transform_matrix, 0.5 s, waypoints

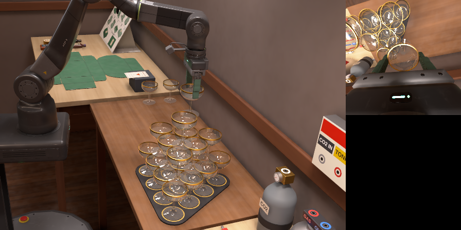R 612 -196 335, 0 0 -100, -5 100 0, 82. Base. Camera 288 -1489 908, 18 87 -45, 98 -17 6
matrix: -0.999 -0.051 -0.001 0.612 -0.051 0.999 0.003 -0.196 0.000 0.003 -1.000 0.335; gripper: 0.082
base: 0.000 0.000 0.000

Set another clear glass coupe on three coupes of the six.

matrix: -0.994 -0.105 -0.001 0.627 -0.105 0.994 0.000 -0.291 0.001 0.000 -1.000 0.327; gripper: 0.077
